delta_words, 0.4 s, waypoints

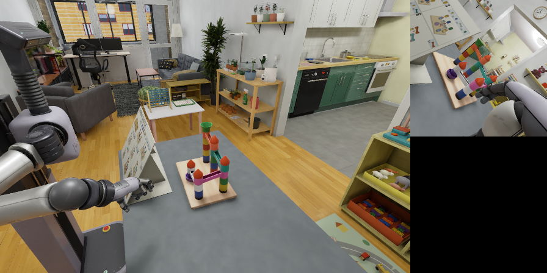R -205 454 423, 21 95 23, 64 -31 70, 70, tips 13 -2 104, 20 80 105, 5 80 105, -8 34 56. Base. Camera 636, 0 49 87, 100 0 0

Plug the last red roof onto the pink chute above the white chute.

R left 12 down 2 near 11 tipaway 1 ccw 1 open 1t500500500i500500500m500500500r500500500 B500500500
